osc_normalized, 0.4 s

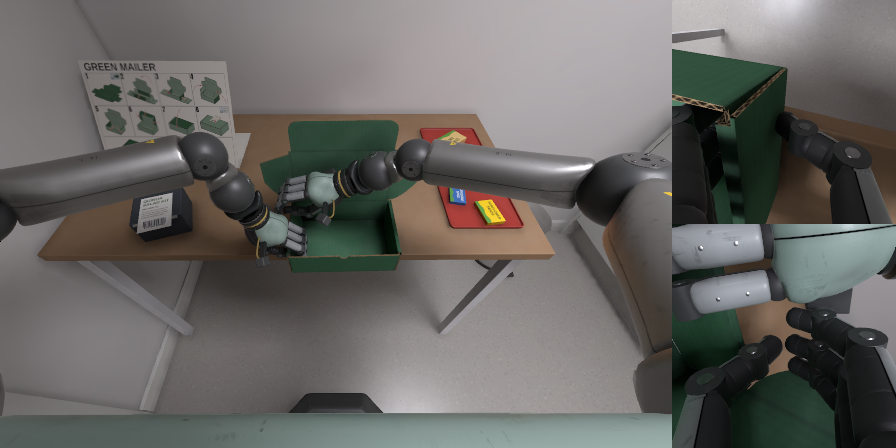R 561 117 916, 5 86 -51, -1 51 86, 1, tips 0 -11 144, 23 11 146, 0 9 146, -23 9 146. L 488 116 826, 3 -29 -96, -2 96 -29, 14, tips 0 1 141, 23 -30 146, 0 -30 146, -23 -30 145. Base. Head 0 52. Camera 131 1 1406, 61 0 -79, 0 -100 0

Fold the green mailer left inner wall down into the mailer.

[0.000, -0.002, 0.001, 0.000, 0.000, 0.000, 0.94, 0.000, -0.022, 0.017, 0.000, 0.001, 0.006, 0.000, 0.013, 0.006, 0.000, 0.013, 0.006, 0.000, -0.002, 0.001, 0.000, 0.000, 0.000, 1.00, 0.000, 0.000, 0.000, 0.000, 0.000, 0.000, 0.000, 0.000, 0.000, 0.000, 0.000, 0.000, 0.000, 0.000, 0.000, 0.000, 0.000]
